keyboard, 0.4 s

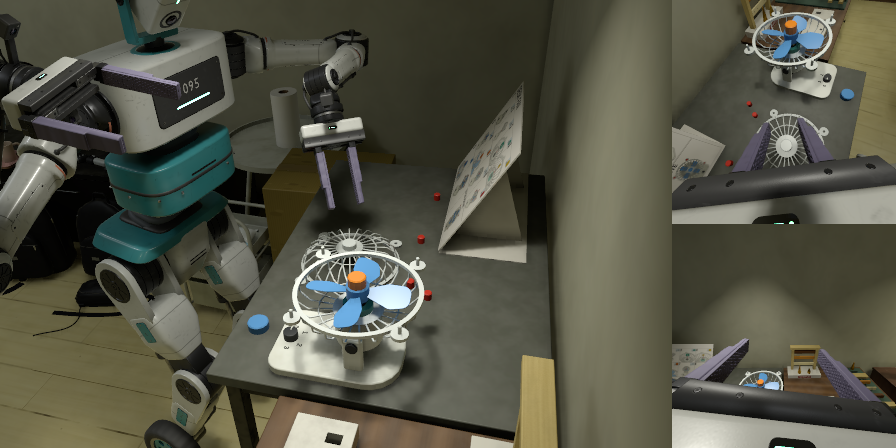R -270 272 708, 94 15 -29, -31 14 -94, 128. L -17 601 1014, 15 79 -60, -97 0 -24, 50. Base. Camera 773, -3 54 84, 100 6 0

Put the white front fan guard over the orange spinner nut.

L> a1 f52 w34
